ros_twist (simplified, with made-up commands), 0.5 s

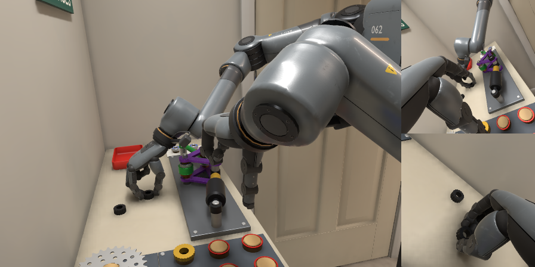R 680 -117 17, 0 0 -100, 100 9 0, 21, tips 17 24 124, 25 62 125, 6 61 125, -14 43 56. L 517 165 190, 9 -33 -94, -25 91 -34, 96, tips 17 13 122, 29 -106 123, 6 -107 125, -13 -40 67. Base. Camera 602 583 395, -10 -95 -31, -99 12 -5

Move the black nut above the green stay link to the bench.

right_twist: {linear: {x: -0.002, y: -0.001, z: 0.100}, angular: {x: 0.00, y: 0.00, z: 0.00}}
right_gripper: {position: 0.030}
right_thumb: {thumb_x: -0.001, thumb_y: -0.027, thumb_z: 0.003}
right_index: {index_x: 0.000, index_y: 0.022, index_z: 0.002}
right_middle: {middle_x: 0.000, middle_y: 0.020, middle_z: 0.003}
right_ring: {ring_x: 0.000, ring_y: 0.000, ring_z: 0.000}
left_twist: {linear: {x: 0.000, y: 0.000, z: 0.000}, angular: {x: 0.00, y: 0.00, z: 0.00}}
left_gripper: {position: 0.096}
left_thumb: {thumb_x: 0.000, thumb_y: 0.000, thumb_z: 0.000}
left_index: {index_x: 0.000, index_y: 0.000, index_z: 0.000}
left_middle: {middle_x: 0.000, middle_y: 0.000, middle_z: 0.000}
left_ring: {ring_x: 0.000, ring_y: 0.000, ring_z: 0.000}
cmd_vel: {linear: {x: 0.000, y: 0.000}, angular: {z: 0.000}}
